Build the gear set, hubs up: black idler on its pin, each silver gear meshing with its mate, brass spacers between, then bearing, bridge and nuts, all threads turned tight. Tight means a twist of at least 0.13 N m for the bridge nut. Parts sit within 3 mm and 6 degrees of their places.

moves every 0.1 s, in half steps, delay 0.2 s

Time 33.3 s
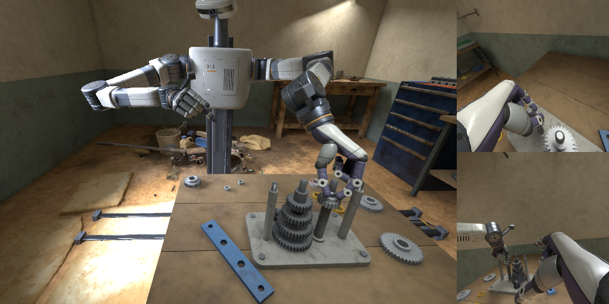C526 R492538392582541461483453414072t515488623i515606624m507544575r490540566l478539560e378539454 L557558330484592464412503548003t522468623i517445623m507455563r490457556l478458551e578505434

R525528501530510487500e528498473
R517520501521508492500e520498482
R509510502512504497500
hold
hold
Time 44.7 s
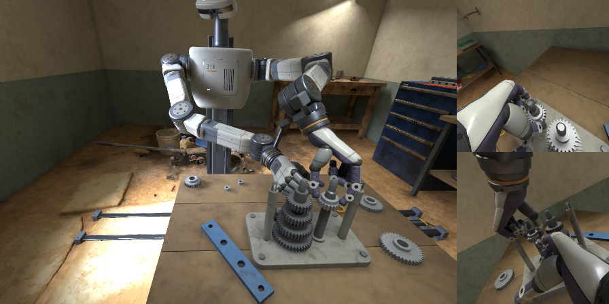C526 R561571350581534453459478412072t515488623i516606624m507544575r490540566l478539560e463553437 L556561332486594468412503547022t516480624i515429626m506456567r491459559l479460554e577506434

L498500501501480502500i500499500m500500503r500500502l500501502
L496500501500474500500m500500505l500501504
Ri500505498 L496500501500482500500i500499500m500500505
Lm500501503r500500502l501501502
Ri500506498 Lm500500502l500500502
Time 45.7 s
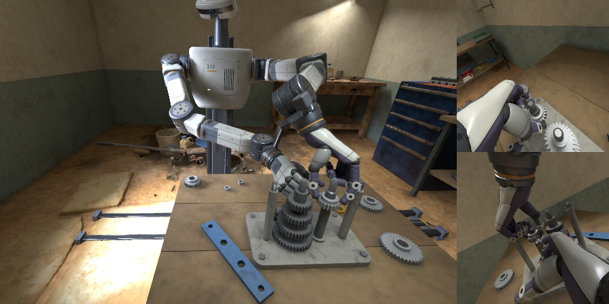C526 R561571350581534453459477412073t515488623i515607623m507544575r490540566l478539560e463553437 L556561332490594467406502534022t515479624i515428626m506457574r490460564l478461559e572507432

Ri501501499 Lt500492498i501508498m500500498r500500498l501500498
Lm500500497r500500497
Lt501492499i501508498m500500497r500500497l501500497
Lt501492499i501509498m500500497r500500497
Li501508498m500500497r500500497l501500497
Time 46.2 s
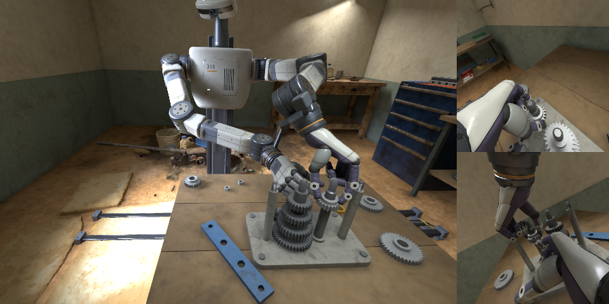C526 R561571350581534453459478412071t515488623i515605624m507544575r490540566l478539560e463553437 L556561332490594467406502534017t515476624i515432625m507457572r490460564l479461558e572507432

Lt500496499i500505499m500500497r500500497
Lm500500497r500499498l500499498
Ri501505498 Lt501496499m500499498
hold
Ri501506497
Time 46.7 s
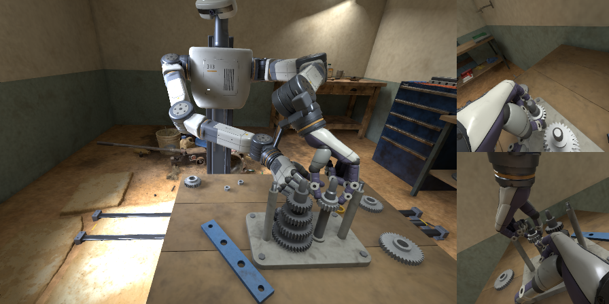C526 R561571350581534453459477412071t515488623i515604624m507544575r490540566l478539560e463553437 L556561332490594467406502534017t515476624i515432625m507457567r490460560l479461554e572507432

R496500507e490498495
R488502522i501506497
R476502538
R463500550i500502499e434518494
R449490561i499500500e418514490
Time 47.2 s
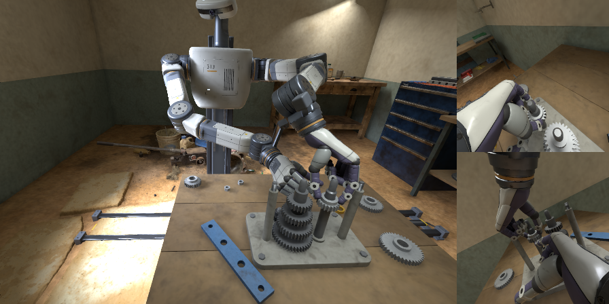C526 R559571353581534453459477412072t515488623i516606624m507544575r490540566l478539560e457555437 L556561332490594467406502534017t516476624i515432625m507456566r490459560l479460554e572507432

R435484569i499500500e403514495
R421478571502500501500e396512499 L500500500499504498500
R410468564506502507500e395496497 L500500500499510498500
R405462553510504512500e399482496 L500500500502516499500
R402456543512504513500e401470497 L502502499502522499500
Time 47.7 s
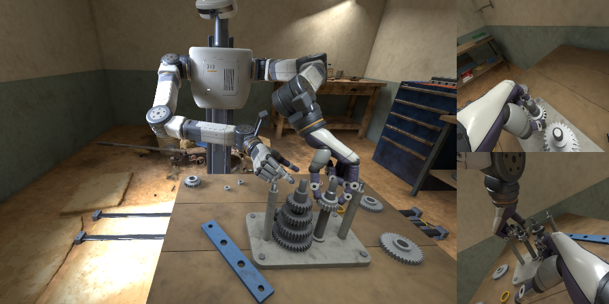C526 R544568369581536453458478412072t515488623i515606624m507544575r490540566l478539560e434557435 L556561332490594467407502536017t516476624i515432625m507456566r490459560l479460554e574507433

R401456539512502513500e406464500 L502508499500522500500
R399456538512504513500e405458503 L502522499500516500500
R398458536512504513500e410456507 L500536500
R395458535513504515500e412454513 L500546500500502500500
R395462535513504515500e412456521 L500550500t499495499i501505499m500500501r500499500
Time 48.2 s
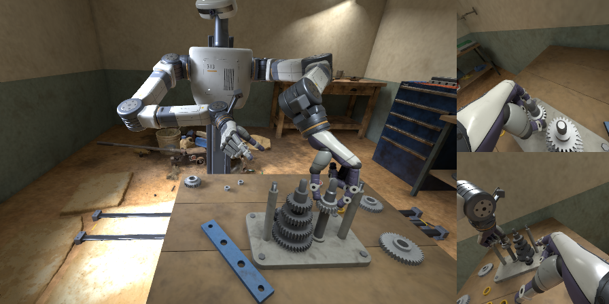C526 R521559380575548454457482411072t515488623i515606624m507544575r490540566l478539560e414550435 L556563332485594470413502549017t516476624i515432625m507456566r490459560l479460554e578507434

R394464535515504514500e412452528 L500552500
R393468533515504514500e414448533 L500546500
R394470529515504514500e416446539 L500540500i501506499
R391474527515506516500e416446547 L500532500i501505499l500499500
R391476527515506516500e419450557 L500524500t501495499i501506499
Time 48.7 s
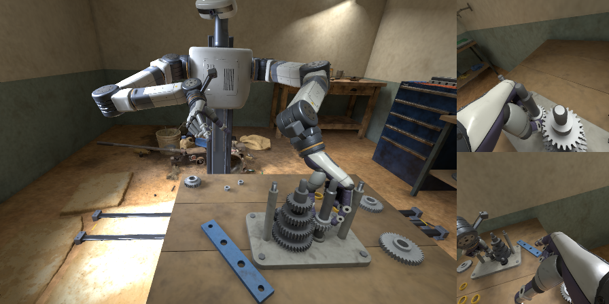C526 R491549390565563458456487411072t515488623i515606624m507544575r490540566l478539560e387536443 L556577332485594470413502550017t515476624i515432625m507456567r490458560l479460554e577515433

R389478528515506516500e421448565 L500518500
R389482526515504516500 L500516500i500505499m500500499r500500499
R390484524515504516500 L500512500
R390484524515504516500 L500506500
R391484525515504516500 Lt501494499i501506498
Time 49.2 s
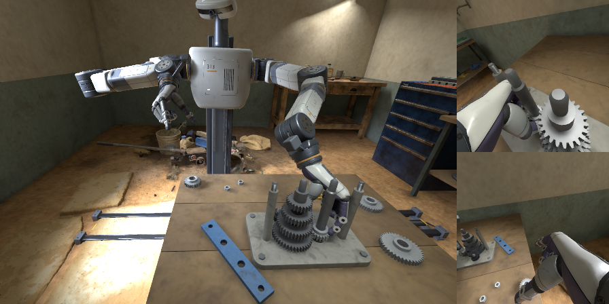C526 R466545396555575464453492412072t515488623i515606624m507544575r490540566l478539560e371526457 L556582332485594470413502550017t515476624i515432625m507456567r490458559l478459554e576517433

R392484523515506516500 Lt500493499i501508498l500500499
R390486522515506516500 Lt500492499i501509498m500500499r500499499
R390486522515506516500 Lt500491498i501510498m500499498r499499498l500499498
R392486523513504517500 Lt501490498m500499498
R400488523513504515500 Lt501489498i502511498m500499498r500499498
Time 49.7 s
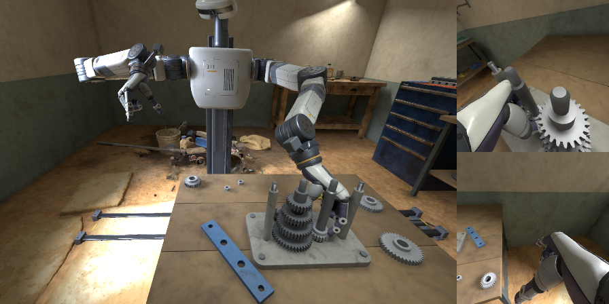C526 R434541404541587473450497413072t515488623i515606624m507544575r490540566l478539560e356516484 L557582332485594470413502550017t515476624i515433625m507456565r490458558l478459553e576518433

R412490519512504513500
R431492514509504510500 Ll500500499
R456494507506502507500
R480498502
R496500499
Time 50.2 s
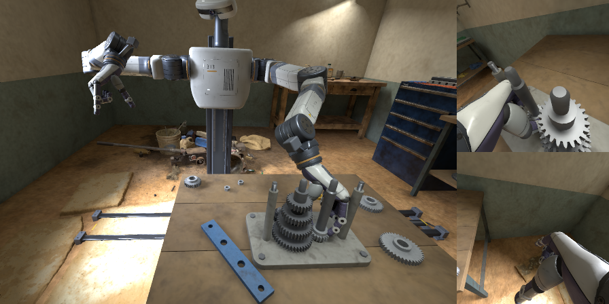C526 R412538409531593480448499415072t515488623i515606624m507544575r490540566l478539560e353512498 L557582332485594470413502550017t516475624i515433626m507455563r490457556l478458551e576518433

hold
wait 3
R499502496
hold
hold
hold
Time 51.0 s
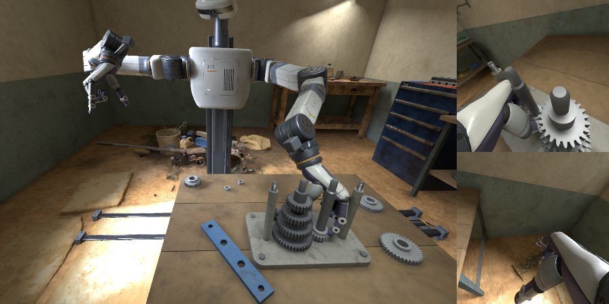C526 R410538409529594481447500415072t515488623i515606624m507544575r490540566l478539560e353512500 L557582332485594470413502550017t516475624i515433626m507455563r490457556l478458551e576518433

Lt500494499i501507498
Lt500499500i500501500
Lt500502500i500498500
Lt500504500i500497500
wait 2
L500498500
L498488501t500504501
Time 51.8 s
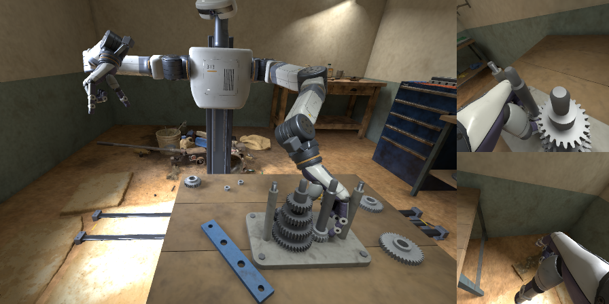C526 R410538409529594481447500415072t515488623i515606624m507544575r490540566l478539560e353512500 L557582332485594469413502550019t516476624i515429626m507455563r490457556l478458551e576518433

L499470498
L500452500t500501500i500499500m500500501r500501501l500500501
L500436500t501500500e507462502
L500430500i500499500r500500501e507456504
L500428500t500499500m500501503r500501502l500500501
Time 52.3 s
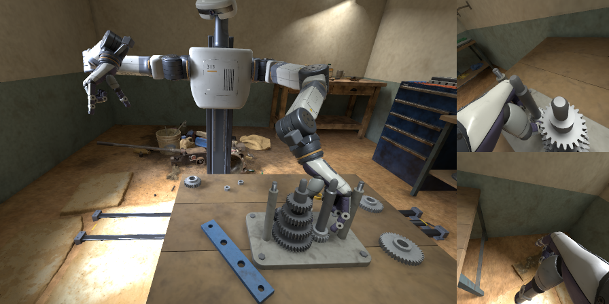C526 R410538409529594481447500415072t515488623i515606624m507544575r490540566l478539560e353512500 L557575332485594469413502550023t515479624i515428626m507455564r490457557l478458551e577513434

L500428500m500501505r500501504l501503503
L500426500m500500506l501501503
L500426500m500500506l501503504
L500428500m499501505r500500502l501502503
L502426499502504499500m499500502l501501503e497460505
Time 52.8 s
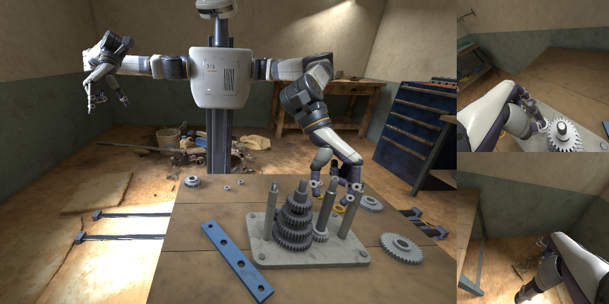C526 R410538409529594481447500415072t515488623i515606624m507544575r490540566l478539560e353512500 L556559332485594470413502550022t515479624i515428626m507456569r490459560l478460554e578505434

L515436514504506499500i500501500m500500502r500500502
L541462542505510496500m500500501r500500502
L562498561507512496500l500500501
L569534565507514496500r500500502l500500501
L559562560508514498500
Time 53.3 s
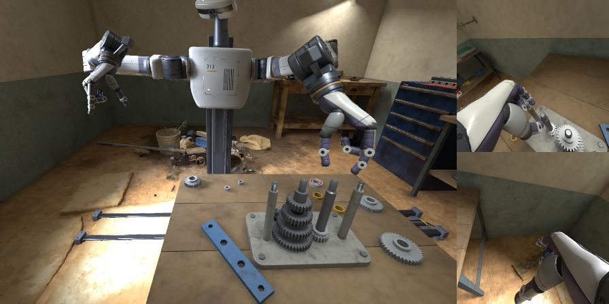C526 R409538409530594481447500415072t515488623i515606624m507544575r490540566l478539560e353512500 L560543336485595472416502553022t515479624i515428626m506456574r490459563l479461558e584497438

L551580554508512498500r500501501l500499501e566524539
L545588547506510498500r500501501e554526536
L544588543505510496500
L541586542505510496500
L538584537505510496500
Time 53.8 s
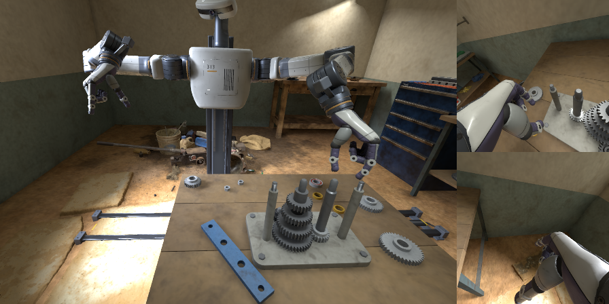C526 R410538409529594481447500415072t515488623i515606624m507544575r490540566l478539560e353512500 L574558351485597479422501562021t515479624i515428626m506456574r490459565l479461559e603501449

L529572529506508498500
L518556518
L507538508502502499500e502512501
Le497498497
hold
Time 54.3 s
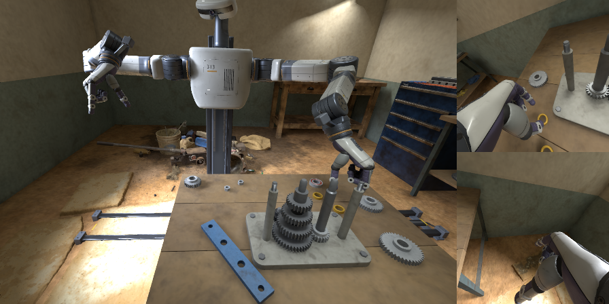C526 R410538409529594481447500415072t515488623i515606624m507544575r490540566l478539560e353512500 L583578360486598485427500568021t515479624i515428626m506456574r490460566l479461560e611509455

hold
hold
L499518498
L499534498
L499542498
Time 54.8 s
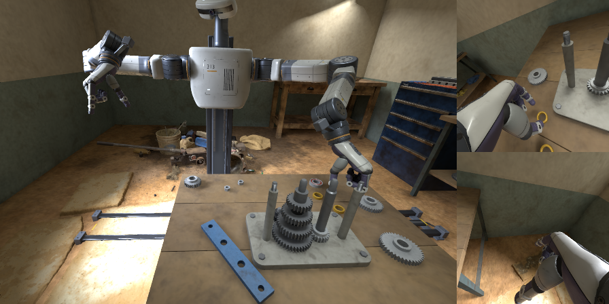C526 R410538409529594481447500415072t515488623i515606624m507544575r490540566l478539560e353512500 L583579360486598485427500568021t515479624i515428626m506456574r490460566l479461560e611509454

L499536498
L500534500
L501530502
L500520500
hold
